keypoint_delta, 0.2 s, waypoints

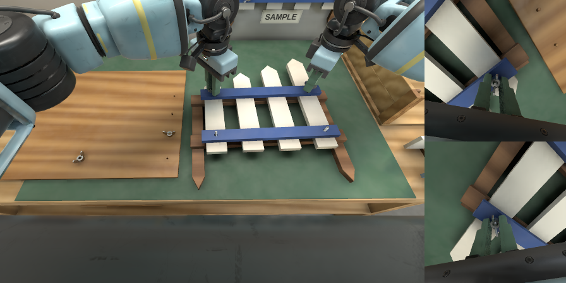R 271 376 398, -1 100 1, -60 1 -80, 14. L 2 375 384, 0 100 0, -65 0 76, 14. Base. Head 0 60. Camera 1248, 0 87 50, 100 0 0

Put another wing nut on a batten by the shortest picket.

R502500500505500524495500477 L500499500477500510520501490 B500500500
